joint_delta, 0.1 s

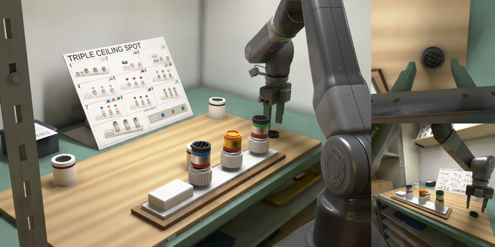R joints 30 47 75 0 58 -35, 513 -335 61, 0 0 -100, 9 -100 0, 59. Torso joints 469. Base. Camera -293 792 574, 68 -64 -36, -68 -73 1

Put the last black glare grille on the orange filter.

R500506503500491500500 B500500500
